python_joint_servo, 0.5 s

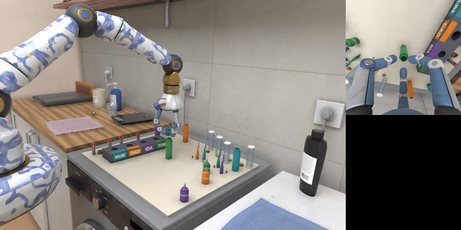R joints -10 47 -27 77 23 62 -97, 610 -62 121, -1 1 -100, 24 97 0, 29, tips 0 -25 145, 19 11 145, -19 11 145. Torso joints 585. Base. Camera -28 -754 441, 66 70 -26, 73 -68 3
arm.servo_j([-0.168, 0.825, -0.469, 1.345, 0.394, 1.075, -1.687])
arm.gripper.move(0.029)
arm.move_thumb(0.000, -0.025, 0.145)
arm.move_index(0.019, 0.011, 0.145)
arm.move_middle(-0.019, 0.011, 0.145)
torso.move(0.585)
base.move(0.000, 0.000, 0.000)

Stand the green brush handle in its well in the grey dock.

arm.servo_j([-0.155, 0.867, -0.448, 1.358, 0.405, 1.019, -1.695])
arm.gripper.move(0.040)
arm.move_thumb(0.000, -0.028, 0.146)
arm.move_index(0.024, 0.014, 0.147)
arm.move_middle(-0.024, 0.014, 0.147)
